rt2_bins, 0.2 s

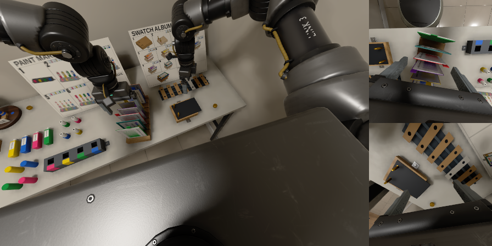R 552 -178 929, -4 -6 -100, 87 -49 0, 110. L 440 135 990, -13 2 -99, 14 99 0, 110. Base. Head -18 65. Camera 109 -19 1428, 41 -13 -90, -30 -95 0

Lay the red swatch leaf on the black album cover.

0 128 128 128 128 128 128 0 128 128 128 128 127 126 0 128 128 128 128 128
